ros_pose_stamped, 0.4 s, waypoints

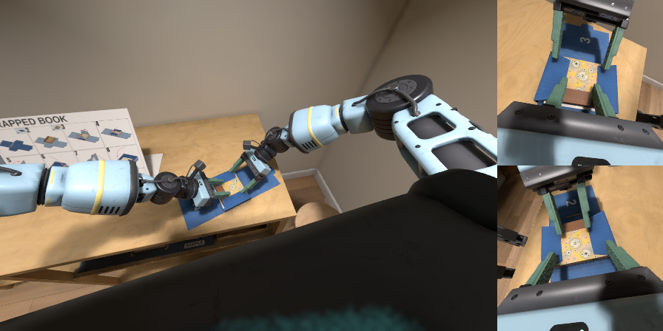R 486 -80 41, -15 74 -65, 98 20 1, 92. L 468 -19 39, 17 -74 -65, -98 -20 -2, 47. Base. Camera 149 -21 572, 58 -17 -79, -28 -96 0
right_pose: {position: {x: 0.4863, y: -0.0803, z: 0.0406}, orientation: {x: -0.574, y: -0.705, z: -0.266, w: 0.321}}
right_gripper: {position: 0.0922}
left_pose: {position: {x: 0.4681, y: -0.0188, z: 0.0392}, orientation: {x: 0.701, y: -0.576, z: 0.332, w: 0.258}}
left_gripper: {position: 0.0465}
base: {forward: 0.0000, left: 0.0000, turn_left: 0.000}

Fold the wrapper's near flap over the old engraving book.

right_pose: {position: {x: 0.4858, y: -0.0801, z: 0.0382}, orientation: {x: -0.574, y: -0.706, z: -0.265, w: 0.318}}
left_pose: {position: {x: 0.4722, y: -0.0184, z: 0.0382}, orientation: {x: 0.700, y: -0.579, z: 0.330, w: 0.257}}
left_gripper: {position: 0.0467}
base: {forward: 0.0000, left: 0.0002, turn_left: 0.000}
